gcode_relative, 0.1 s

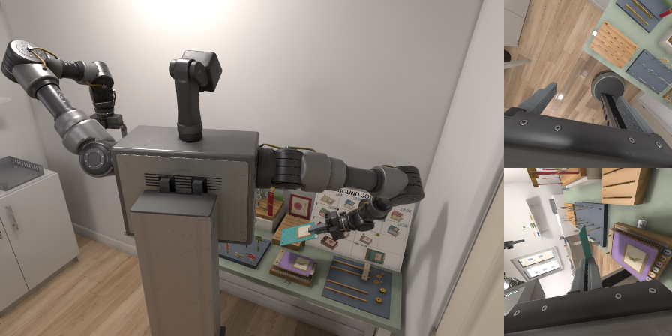R 349 -398 987, 9 90 -42, 1 -42 -91, 3. L 424 436 1292, 0 0 -100, 0 -100 0, 110. Base. Camera -719 -216 1797, 89 6 -45, 8 -100 3

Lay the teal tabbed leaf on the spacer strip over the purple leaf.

T1 G91 G1 X-11.5 Y0.4 Z-14.9 A3.3 B0.1 C-3.2 S0.1
